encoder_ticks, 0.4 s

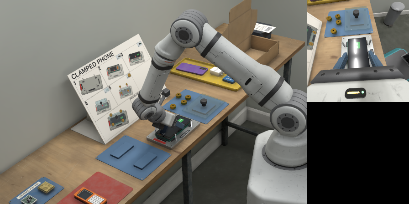R joints 9 49 108 -57 55 -29, 496 -226 45, -29 -65 -71, -92 40 1, 66. Torso joints 541. Base. Camera 68 1346 1175, 26 -81 -53, -96 -26 -7
2154,2600,3278,1400,2669,1718,66,541,0,0,2048

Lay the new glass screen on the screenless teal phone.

2150,2610,3274,1390,2668,1729,60,541,0,0,2048
